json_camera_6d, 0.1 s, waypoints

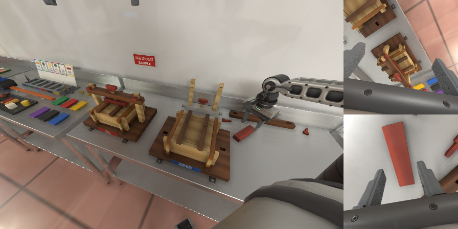R 371 47 563, 0 74 67, -51 -57 64, 52. L -119 -185 184, 0 74 67, -91 28 -32, 110. Base. Head -25 42. Camera 489, 0 -74 -67
{"right": {"position": [0.371, 0.047, 0.563], "rotation": [-0.859, 0.344, -0.380, -0.513, -0.574, 0.639], "gripper": 0.052}, "left": {"position": [-0.119, -0.185, 0.184], "rotation": [0.425, 0.604, -0.674, -0.905, 0.285, -0.316], "gripper": 0.110}, "base": [0.000, 0.000, 0.000], "head": [-0.438, 0.732]}

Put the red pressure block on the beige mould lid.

{"right": {"position": [0.370, 0.067, 0.581], "rotation": [-0.859, 0.344, -0.380, -0.512, -0.573, 0.639], "gripper": 0.052}, "left": {"position": [-0.119, -0.185, 0.184], "rotation": [0.425, 0.604, -0.674, -0.905, 0.284, -0.316], "gripper": 0.110}, "base": [0.000, 0.000, 0.000], "head": [-0.437, 0.732]}
